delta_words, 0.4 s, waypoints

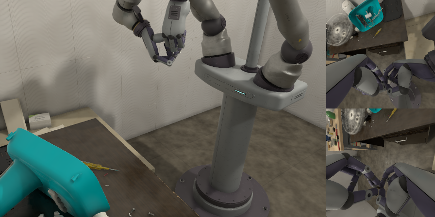R 83 340 1000, 99 4 -12, -10 85 -51, 0, tips 17 42 113, 24 57 114, 6 32 79, -11 28 71. L 60 312 982, 25 82 52, 27 -57 77, 4, tips 17 -38 137, 23 -59 138, 6 -58 139, -11 -30 88. Camera 1340, 3 49 87, 100 -5 0

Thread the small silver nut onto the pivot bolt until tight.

R right 0t501503497i500497499m500500503r500500501 L right 1 tipaway 8 cw 25 tipleft 16 close 4t500492498i500503499m500503498r500502494
